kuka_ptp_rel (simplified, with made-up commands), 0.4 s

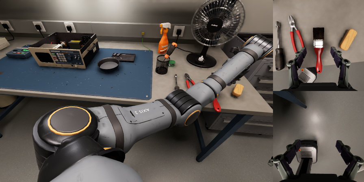R joints 49 0 53 0 -102 0, 640 -217 766, 0 0 -100, 0 -100 0, 106. L joints 69 -10 48 -20 -101 -138, 723 175 951, 29 24 -93, 63 -77 0, 78. Torso joints 604. Camera 108 64 1342, 45 56 -69, 78 -62 0

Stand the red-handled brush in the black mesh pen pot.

R: PTP_REL {A1 0.12, A2 -0.01, A3 -0.31, A4 -0.01, A5 0.16, A6 0.01}
L: PTP_REL {A1 -0.17, A2 0.80, A3 -2.72, A4 1.19, A5 2.65, A6 0.10}
